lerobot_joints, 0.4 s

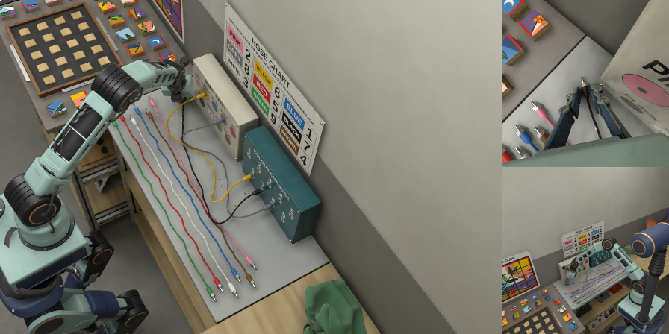R joints -3 47 24 91 -13 22 -24, 632 265 25, 30 30 -90, 78 -63 5, 24. Torso joints 316. Base. Camera -12 -875 1543, 37 42 -83, 81 -58 6
{"j1.pos": -3.0, "j2.pos": 47.1, "j3.pos": 23.5, "j4.pos": 90.7, "j5.pos": -13.5, "j6.pos": 22.3, "j7.pos": -24.4, "grip.pos": 17, "t1.pos": 316.2, "forward.pos": 0.0, "left.pos": 0.0, "turn_left.pos": 0.0}

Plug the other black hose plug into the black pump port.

{"j1.pos": -3.1, "j2.pos": 47.3, "j3.pos": 23.4, "j4.pos": 90.7, "j5.pos": -13.6, "j6.pos": 22.2, "j7.pos": -24.3, "grip.pos": 0, "t1.pos": 316.0, "forward.pos": 0.0, "left.pos": 0.0, "turn_left.pos": 0.0}
